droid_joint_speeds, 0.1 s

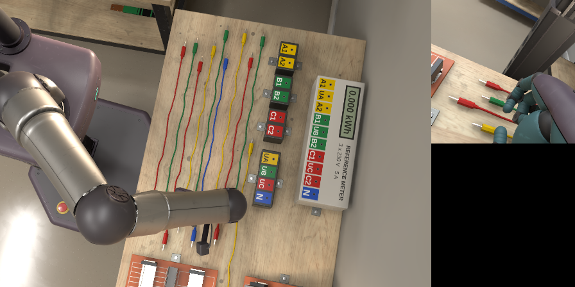R joints 32 66 32 92 -43 76 -153, 408 -128 52, -1 -20 -98, -100 3 0, 10, tips 18 29 106, 18 65 107, 6 43 74, -10 40 66, -22 39 60. Torso joints 794. Base. Camera 540 -175 1435, -7 19 -98, 96 28 -2

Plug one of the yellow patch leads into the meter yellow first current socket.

[-0.02, 0.01, -0.01, 0.00, -0.02, 0.00, 0.01, 0.89, 0.000, 0.000, 0.000, 0.000, 0.000, 0.000, 0.000, 0.000, 0.000, 0.000, 0.000, 0.000, 0.000, 0.000, 0.000, 0.000, 0.000, 0.000, 0.00]
